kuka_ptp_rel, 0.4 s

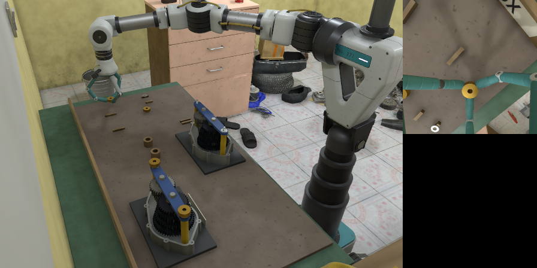R joints 97 59 -106 38 -79 83 -122, 608 -625 868, 0 0 -100, 17 -99 0, 22, tips 0 -17 166, 16 9 166, -15 9 166. Torso joints 312. Base. Camera 912 560 1563, -42 -70 -57, -86 51 1

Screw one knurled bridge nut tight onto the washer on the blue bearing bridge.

PTP_REL {A1 5.45, A2 5.89, A3 -0.74, A4 22.81, A5 -3.83, A6 1.83, A7 1.12}
GRIP(7.6)
SET_torso({t1 2.6})
